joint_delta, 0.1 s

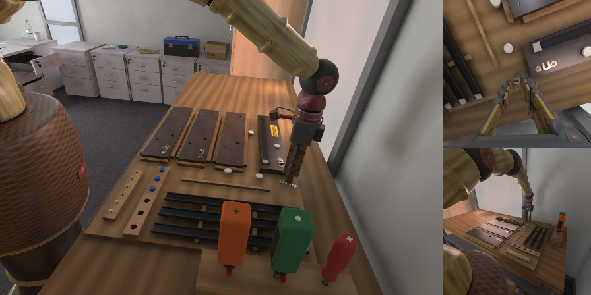R joints 10 58 14 51 0 57 24, 809 -132 57, 0 -1 -100, 54 84 -1, 27. Torso joints 276. Base. Camera 494 -615 487, 18 81 -55, 98 -17 6

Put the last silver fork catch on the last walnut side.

R501514501493500492500500 B500500500
